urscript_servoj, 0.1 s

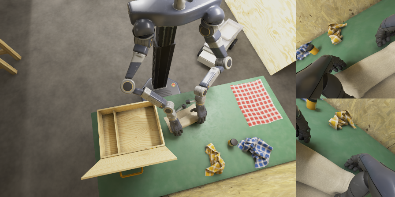R joints 32 61 -105 73 36 -39 61, 565 -74 868, -4 14 -99, 98 17 -2, 76, tips 15 1 124, 21 92 125, 4 92 125, -13 93 121, -28 94 107. L joints 36 41 -90 86 10 -66 72, 524 76 885, 1 -14 -99, -98 -18 2, 85, tips 15 4 124, 21 -97 125, 4 -97 125, -13 -97 122, -27 -97 106. Torso joints 695. Base. Camera 774 -347 2060, -38 9 -92, 23 97 0
servoj([0.5550, 1.0624, -1.8402, 1.2823, 0.6330, -0.6831, 1.0590]) # right
rq_move(52) # right
set_thumb([0.015, 0.001, 0.124]) # right
set_index([0.021, 0.092, 0.125]) # right
set_middle([0.004, 0.092, 0.125]) # right
set_ring([-0.013, 0.093, 0.121]) # right
set_little([-0.028, 0.094, 0.107]) # right
servoj([0.6259, 0.7187, -1.5671, 1.5070, 0.1791, -1.1480, 1.2570]) # left
rq_move(28) # left
set_thumb([0.015, 0.004, 0.124]) # left
set_index([0.021, -0.097, 0.125]) # left
set_middle([0.004, -0.097, 0.125]) # left
set_ring([-0.013, -0.097, 0.122]) # left
set_little([-0.027, -0.097, 0.106]) # left
set_torso([0.695])
set_base([0.000, 0.000, 0.0000])

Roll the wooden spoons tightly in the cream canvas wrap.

servoj([0.5553, 1.0636, -1.8398, 1.2837, 0.6342, -0.6843, 1.0589]) # right
rq_move(51) # right
set_little([-0.027, 0.094, 0.108]) # right
servoj([0.6294, 0.7082, -1.5919, 1.4770, 0.1618, -1.1118, 1.2765]) # left
set_little([-0.027, -0.098, 0.106]) # left
